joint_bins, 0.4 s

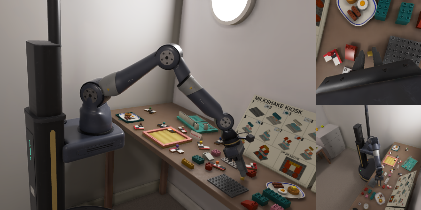R joints 55 63 65 -15 23 -157, 427 -555 35, 20 -46 -87, -91 -42 1, 24. Torso joints 471. Base. Camera -535 -1084 609, 63 71 -30, 76 -64 8

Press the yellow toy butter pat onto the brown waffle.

128 133 128 126 123 129 55 128 128 128 128
